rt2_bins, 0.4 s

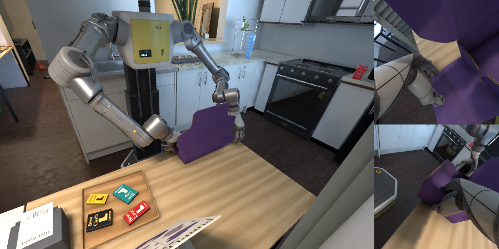R 537 -86 826, -2 0 -100, -13 99 1, 3, tips 19 53 132, 25 73 134, 7 72 135, -12 69 130. L 577 260 826, -25 0 -97, -97 -2 25, 66, tips 12 -10 134, 25 -92 136, 6 -92 135, -12 -93 131. Base. Camera 1098 -416 1397, -69 49 -53, 55 83 5

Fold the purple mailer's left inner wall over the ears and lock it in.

0 128 128 128 128 128 128 255 128 128 128 128 129 129 128 129 128 128 128 128 117 130 130 128 128 137 95 128 128 128 128 128 128 128 128 128 128 128 128 128 128 128
